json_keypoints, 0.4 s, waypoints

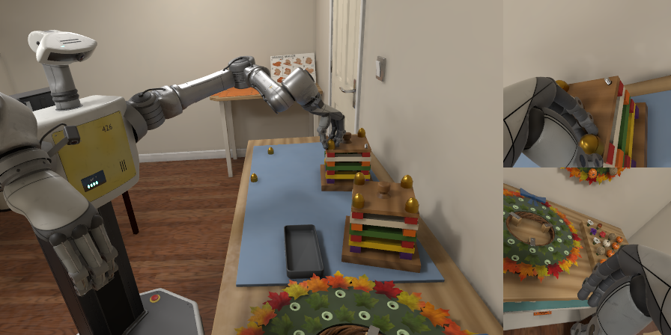R 545 -342 260, 0 0 -100, 98 -17 0, 30, tips 15 28 134, 25 73 135, 7 74 135, -11 74 132. L 668 441 171, 1 -1 -100, -57 -82 0, 22, tips 15 -30 134, 25 -68 135, 6 -68 136, -11 -66 132. Base. Camera 928 -536 558, -45 79 -42, 88 47 -8
{"right": {"points": [544.5, -341.1, 379.8, 520.2, -337.2, 259.8, 569.1, -345.9, 259.8], "thumb": [14.8, 27.6, 133.8], "index": [24.9, 73.3, 135.5], "middle": [6.6, 73.6, 135.5], "ring": [-11.4, 74.3, 131.6]}, "left": {"points": [667.2, 441.8, 291.1, 656.1, 423.7, 171.2, 680.0, 458.2, 171.1], "thumb": [15.2, -30.0, 134.1], "index": [25.1, -68.2, 135.4], "middle": [6.1, -68.2, 136.0], "ring": [-11.1, -66.4, 131.5]}, "base": [0.0, 0.0, 0.000]}

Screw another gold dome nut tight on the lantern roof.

{"right": {"points": [543.8, -340.5, 380.4, 519.3, -336.4, 260.4, 568.6, -345.1, 260.5], "thumb": [14.7, 27.7, 133.8], "index": [24.9, 73.2, 135.5]}, "left": {"points": [666.7, 441.3, 291.3, 656.6, 435.5, 171.3, 677.3, 446.7, 171.3], "thumb": [16.4, -48.3, 128.6], "index": [23.9, -59.3, 132.3], "middle": [6.1, -62.4, 133.3], "ring": [-11.2, -63.0, 131.5]}, "base": [0.0, 0.1, 0.000]}
